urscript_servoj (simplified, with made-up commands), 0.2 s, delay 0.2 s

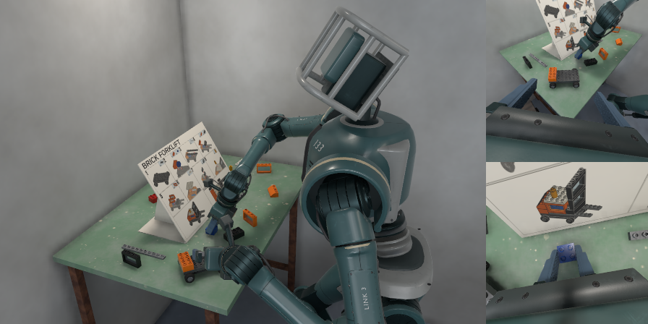R joints 74 31 -102 107 -137 75 92, 476 -102 24, 44 -5 -90, -10 -99 0, 31. L joints -22 34 24 141 -98 71 -48, 336 206 172, 51 -70 -49, -85 -48 -20, 110. Torso joints 318. Base. Camera 40 964 802, 26 -87 -43, -96 -28 -3
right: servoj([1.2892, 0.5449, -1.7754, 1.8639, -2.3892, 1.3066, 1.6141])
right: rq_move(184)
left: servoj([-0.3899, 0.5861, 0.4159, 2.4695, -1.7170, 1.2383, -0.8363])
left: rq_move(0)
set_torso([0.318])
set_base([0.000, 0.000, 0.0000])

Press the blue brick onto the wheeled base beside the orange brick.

right: servoj([1.4053, 0.5203, -1.7177, 1.9412, -2.2574, 1.3687, 1.5253])
right: rq_move(255)
left: servoj([-0.3886, 0.5872, 0.4171, 2.4703, -1.7158, 1.2392, -0.8340])
set_base([0.000, 0.000, 0.0001])
